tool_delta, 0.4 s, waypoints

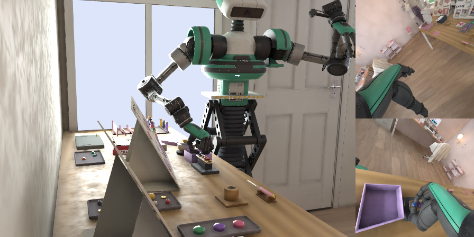R 93 348 1283, 0 100 0, 96 0 -29, 3, tips 18 33 106, 19 58 107, 7 45 64, -10 42 57, -22 41 52. L 649 -48 1353, 0 100 0, -21 0 98, 96, tips 15 12 123, 21 -106 124, 4 -106 125, -13 -107 122, -28 -104 102. Base. Camera 391, 0 15 99, 100 -1 0

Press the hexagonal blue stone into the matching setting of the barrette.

R499500500500500500497t500503499i501495498m500500500r500499500l501499501 L500499500500500500500 B500500500
